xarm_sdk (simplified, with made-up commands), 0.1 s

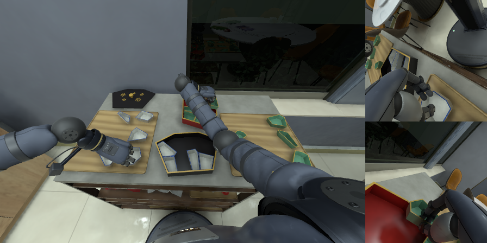R 637 -313 884, 0 -29 -96, 5 -96 29, 0, tips 15 40 124, 23 53 125, 6 54 125, -10 42 56, -22 41 51. L 412 141 878, 34 0 -94, 57 80 21, 13, tips 16 -33 124, 24 -61 125, 7 -61 125, -10 -40 66, -22 -40 60. Base. Head -16 49. Camera 126 -20 1370, 63 -18 -75, -27 -96 0
right.set_servo_cartesian([636.5, -312.8, 883.5, 163.2, 0.5, 2.6])
right.set_gripper_position(0)
right.move_thumb(14.7, 39.9, 123.8)
right.move_index(23.0, 53.0, 125.2)
right.move_middle(6.0, 53.6, 124.8)
right.move_ring(-10.1, 42.4, 55.9)
right.move_little(-21.8, 41.4, 50.7)
left.set_servo_cartesian([412.0, 141.3, 878.4, 167.5, 15.9, 141.0])
left.set_gripper_position(118)
left.move_thumb(15.5, -32.9, 123.9)
left.move_index(23.8, -61.0, 125.1)
left.move_middle(6.6, -61.4, 125.0)
left.move_ring(-9.9, -40.2, 65.7)
left.move_little(-21.6, -39.5, 59.8)
base.move(0.0, 0.0, 0.0)
head.move(-15.5, 48.9)

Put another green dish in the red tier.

right.set_servo_cartesian([641.8, -305.7, 884.4, 163.3, 0.2, 2.4])
right.move_thumb(16.1, 51.9, 119.7)
right.move_index(22.1, 46.3, 123.0)
right.move_middle(6.0, 48.0, 122.3)
right.move_ring(-10.6, 41.9, 56.5)
right.move_little(-21.4, 41.5, 50.7)
left.set_servo_cartesian([424.2, 180.7, 877.6, 165.8, 19.0, 132.5])
left.set_gripper_position(119)
left.move_thumb(15.5, -33.4, 124.0)
left.move_middle(6.6, -61.5, 125.0)
left.move_ring(-9.9, -40.1, 65.1)
left.move_little(-21.4, -39.5, 59.8)
base.move(0.0, -0.1, 0.0)
